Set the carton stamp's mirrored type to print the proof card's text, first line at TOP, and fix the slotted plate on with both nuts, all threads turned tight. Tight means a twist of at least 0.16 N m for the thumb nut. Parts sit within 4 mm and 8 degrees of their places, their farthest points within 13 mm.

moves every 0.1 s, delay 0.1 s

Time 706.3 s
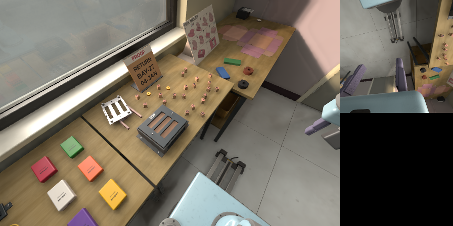C555 R587575287500600499421500562072e551515216

hold
B502500503
B506500511
B513500523
B519500534
B526499545
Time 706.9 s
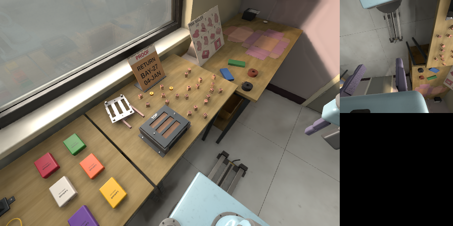C555 R587575287500600499421500562072e550515215

B530497553
B535496562
B537495567
B539492574
B540489577
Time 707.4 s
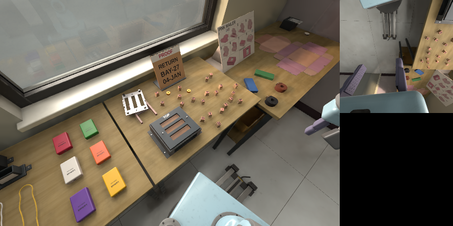C555 R587575287500600499421500562072e549515214

B539488578
B537486578
B534484577
B531484572
B527484567
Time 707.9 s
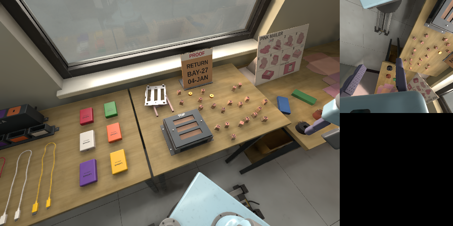C555 R587575287500600499421500562072e549515215

B522484559
B518486553
B514489544
B510491532
B506494522
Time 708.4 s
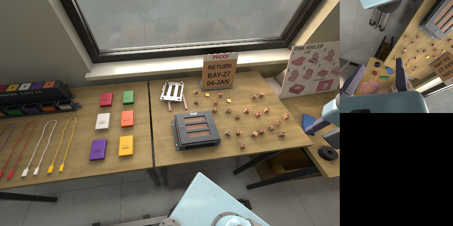C555 R587575287500600499421500562072e550515215

B503497510
hold
hold
hold
hold
hold
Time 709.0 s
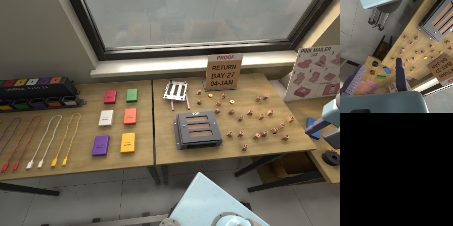C555 R587575287500600499421500562072e551515216

R497503505
R494508512500500500495
R489515523
R484522533500500500492
R479528543
